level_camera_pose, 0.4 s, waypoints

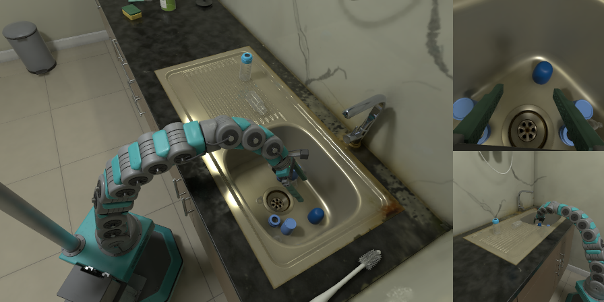R 294 794 424, 62 75 -24, -31 -5 -95, 80. Camera 904, 3 81 59, 100 -4 0
R573698356562575476469495405080

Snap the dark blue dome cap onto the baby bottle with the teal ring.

R580707344562575478467500406080
